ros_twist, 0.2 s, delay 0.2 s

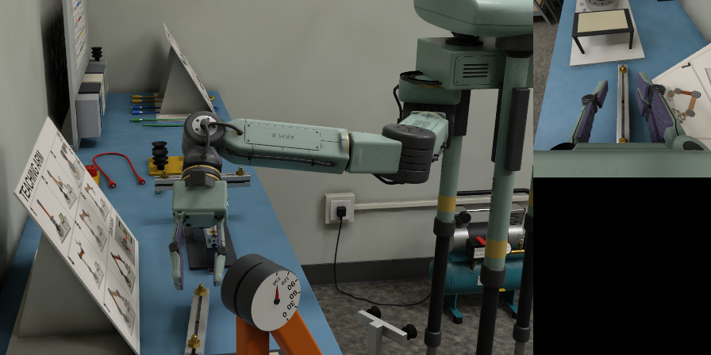R 771 522 954, 10 76 -64, 99 -14 0, 46. Base. Camera 837 1567 1452, -15 -94 -32, -99 16 1

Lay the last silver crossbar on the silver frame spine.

twist: {linear: {x: 0.002, y: -0.007, z: -0.111}, angular: {x: 0.00, y: 0.00, z: 0.00}}
gripper: {position: 0.046}
cmd_vel: {linear: {x: 0.000, y: 0.000}, angular: {z: 0.00}}
